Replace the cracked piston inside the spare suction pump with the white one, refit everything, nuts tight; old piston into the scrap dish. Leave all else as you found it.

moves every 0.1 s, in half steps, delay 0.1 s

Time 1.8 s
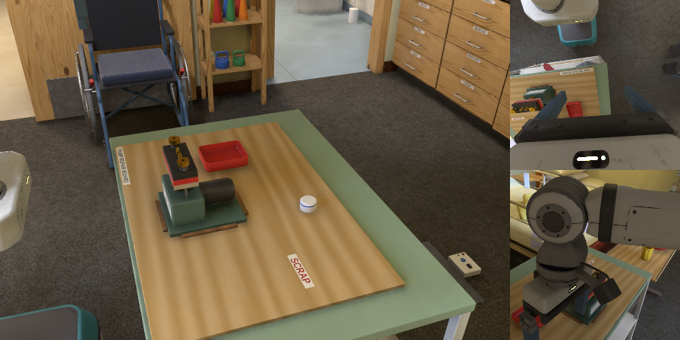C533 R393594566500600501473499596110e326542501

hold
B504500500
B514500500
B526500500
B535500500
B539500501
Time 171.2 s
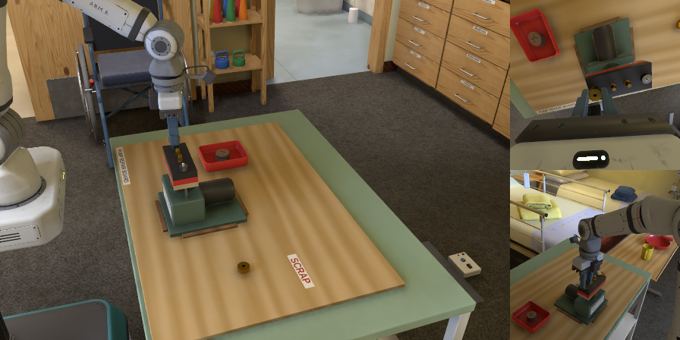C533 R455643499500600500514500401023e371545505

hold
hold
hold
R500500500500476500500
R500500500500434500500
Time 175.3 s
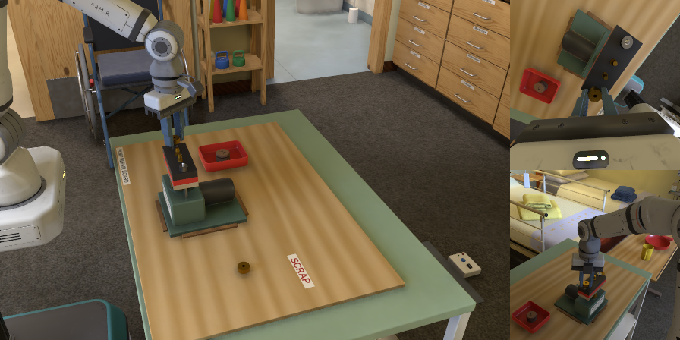C533 R454644499500600499440500420023e371545505

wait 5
R500496500
hold
hold
R500496500501542499500
R500496500501586499500
R500496500500604500500
R500496500500606500500
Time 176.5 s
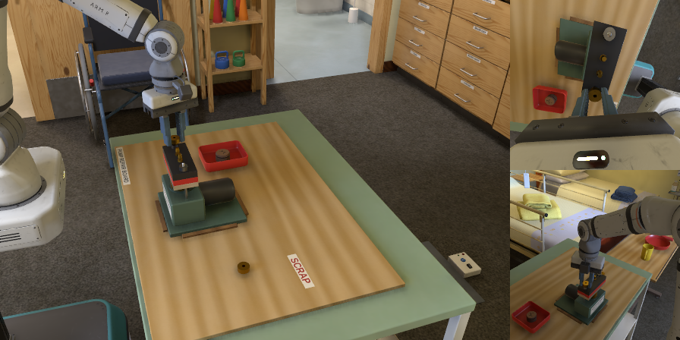C533 R454644499500600500414500450023e371545505

R500496500500608500500
R500496500499606499500
R500496500499606499500
R500496500499606499500
R500496500499606499500
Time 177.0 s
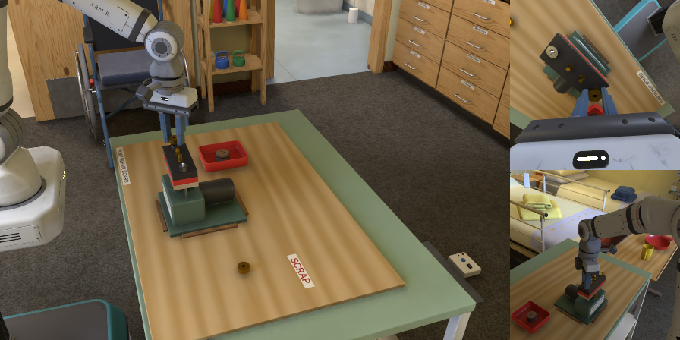C533 R454644499500600500410500544023e371545505

R500496500499606499500
R500496500499606499500
R500496500499606499500
R500496500500606500500
R500496500499606501500
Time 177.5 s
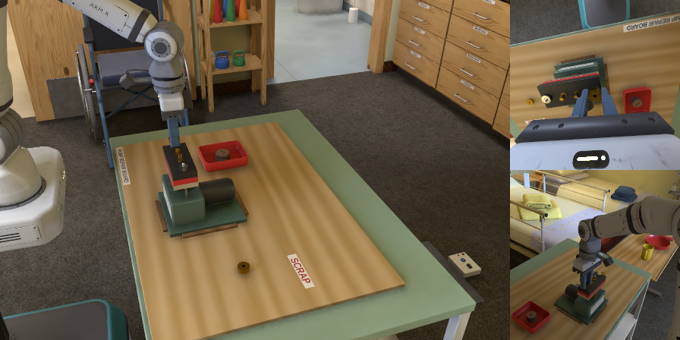C533 R454644499500600501487499599023e371545505

R500496500499606501500
R500496500497608500500
R500496500497608500500
R500496500500606500500
R500496500500606500500
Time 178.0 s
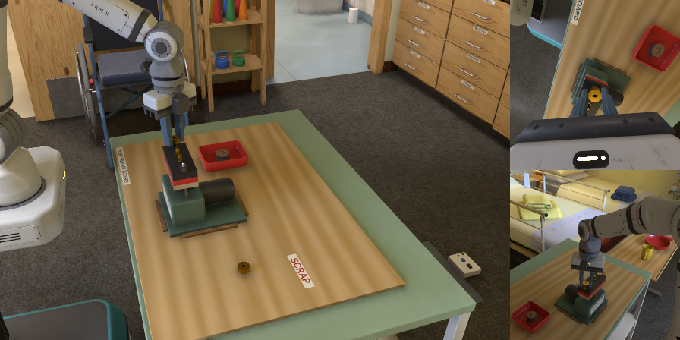C533 R454644499500600500575500566023e371545505

R500496500500606500500
R500496500499606501500
R500496500499606501500
R500496500499606501500
R500496500499606501500
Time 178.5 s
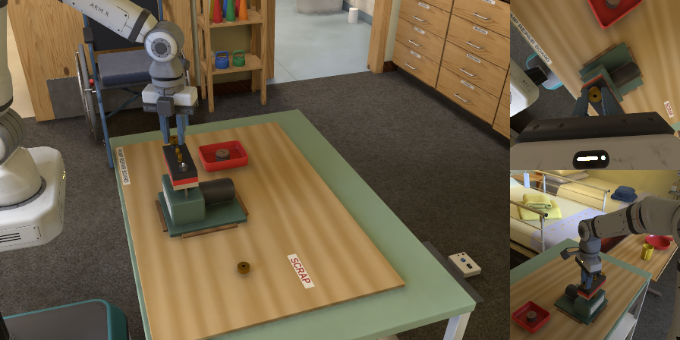C533 R454644499500600501597500474023e371545505

R500496500497606500500
R500496500497606500500
R500496500500606500500
R500496500500600500500
R500496500500564500500
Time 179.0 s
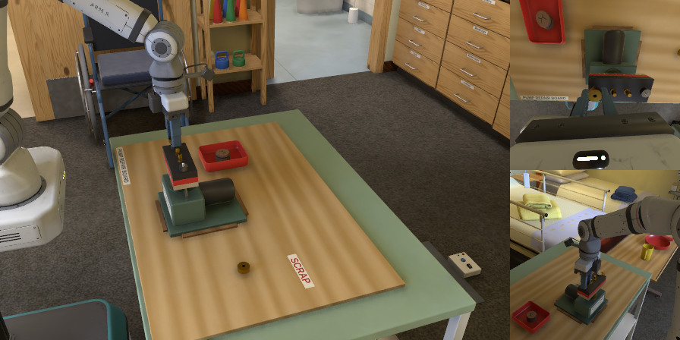C533 R454644499500600500533500406023e371545505

hold
R500496500500504500500
hold
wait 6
R500494500500500500511
hold
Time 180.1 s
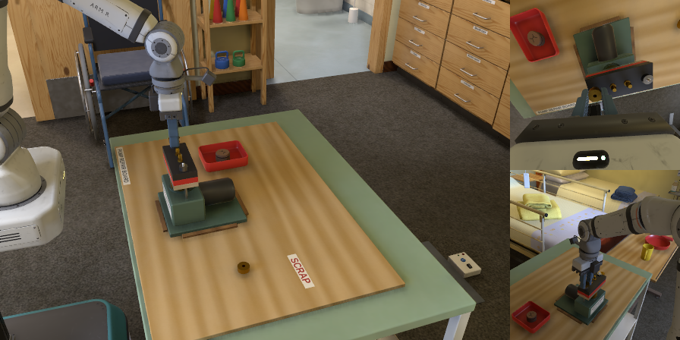C533 R454644499500600500514500401023e371545505

hold
hold
R500502500500476500500
R499502499500434500500
R499500499500404500500
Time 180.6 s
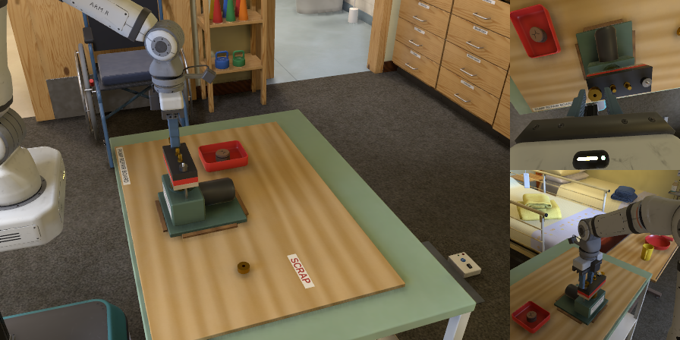C533 R455643499500600500527500404034e371545505

R500500500500396500500
R499500501500394500500
R499500501500394500500
R500498500500394500500
R501498499500394500500
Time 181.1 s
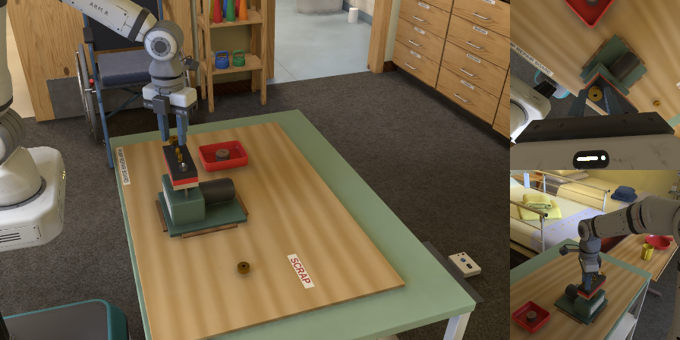C533 R454643499500600500595500468034e371545505

R500500500501394501500
R500500500501394501500
R500500500500394500500
R500500500500394500500
R500500500500394500500
